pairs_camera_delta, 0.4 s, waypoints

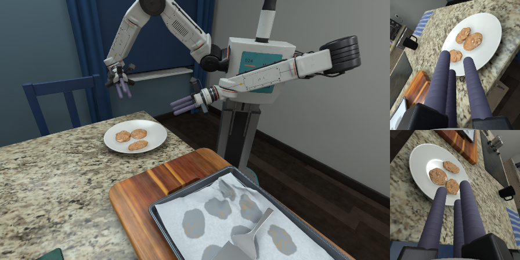R -325 -166 939, 41 77 -49, 24 -61 -76, 27. L -85 -89 850, -93 37 0, -3 -6 100, 28. Camera 515, 7 -85 -52

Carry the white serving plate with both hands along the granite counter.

R: position x=-7 y=+88 z=+54 rotation rx=+0.0 ry=+0.0 rz=+0.0 | L: position x=-8 y=+89 z=+55
